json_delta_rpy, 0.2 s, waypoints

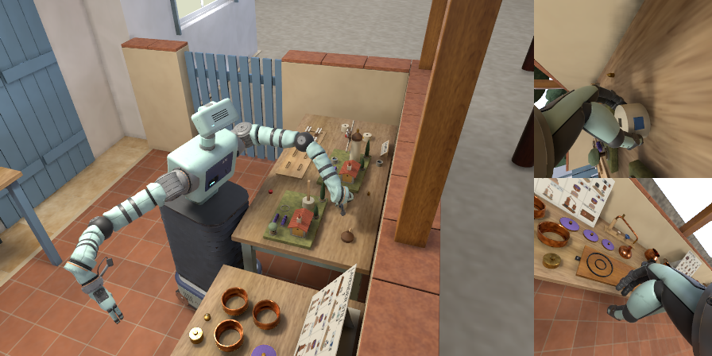R 280 -709 166, 3 6 -100, 96 -27 1, 27, tips 13 19 104, 20 59 105, 5 59 105. L 599 328 26, -49 24 -84, -44 -90 0, 48, tips 13 -8 105, 20 -69 105, 5 -69 105. Base. Camera 1118 -981 1231, -47 64 -60, 82 57 -4

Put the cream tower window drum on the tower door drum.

{"right": {"position": {"x": -0.4, "y": 0.0, "z": 0.2}, "thumb": {"thumb_x": 0.3, "thumb_y": -0.1, "thumb_z": 0.0}, "index": {"index_x": 0.0, "index_y": 0.1, "index_z": 0.0}, "middle": {"middle_x": 0.0, "middle_y": 0.1, "middle_z": 0.0}}, "left": {"position": {"x": 0.0, "y": 0.7, "z": 14.4}, "grip": 0.41, "thumb": {"thumb_x": 0.7, "thumb_y": -19.9, "thumb_z": -2.5}, "index": {"index_x": -1.0, "index_y": 11.3, "index_z": -1.2}, "middle": {"middle_x": -0.1, "middle_y": 12.7, "middle_z": -3.0}}, "base": {"forward": 0.0, "left": -0.1, "turn_left": 0.0}}
